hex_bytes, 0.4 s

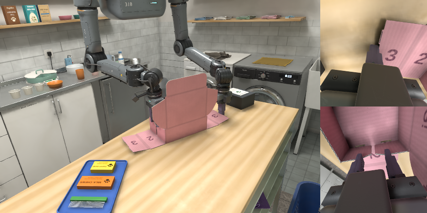R -44 478 922, 0 100 0, 48 0 -88, 49. L 301 546 1110, 0 100 0, -88 0 -48, 0. Base. Camera 559, -2 40 92, 100 6 0

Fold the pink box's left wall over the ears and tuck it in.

8008008008008008007598028C268D80A8017F6FFF800800800
